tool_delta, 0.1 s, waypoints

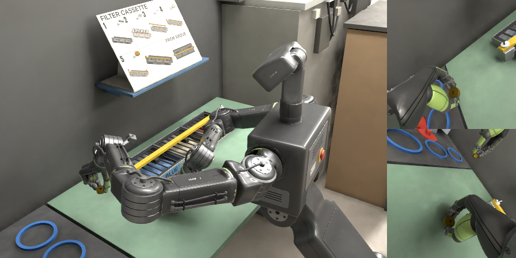R -111 881 1058, 0 100 0, -100 0 6, 24, tips 15 27 124, 23 66 125, 6 67 125, -10 42 56, -22 42 51. L -344 768 1034, 0 100 -1, 80 -1 -60, 24, tips 15 -27 124, 23 -66 125, 6 -67 125, -10 -43 56, -22 -42 51. Base. Camera 915, -2 48 88, 100 5 0

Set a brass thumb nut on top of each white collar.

R500500495500500500485t501510498i499495499m500495498r500501500l500500500 L500500500500500501485t500487496i499507499m500507498r500500500l501501500 B500501500
